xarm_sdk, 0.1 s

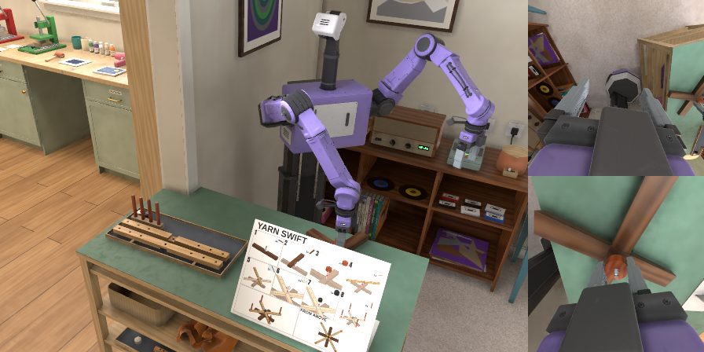R 499 -118 62, 0 0 -100, 87 -50 0, 38. L 465 390 302, 0 0 -100, 34 -94 0, 94. Base. Camera 1639 -832 1075, -82 29 -50, 32 95 3
right.set_servo_cartesian([498.6, -118.2, 62.0, -179.9, -0.1, 59.9])
right.set_gripper_position(343)
left.set_servo_cartesian([464.8, 389.7, 302.1, 179.8, -0.2, 20.1])
left.set_gripper_position(850)
base.move(0.0, 0.0, 0.0)

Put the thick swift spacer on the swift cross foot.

right.set_servo_cartesian([498.7, -118.1, 54.3, -179.9, -0.2, 59.8])
right.set_gripper_position(256)
left.set_servo_cartesian([464.8, 389.6, 302.1, 179.8, -0.1, 20.1])
base.move(-0.1, 0.0, 0.0)
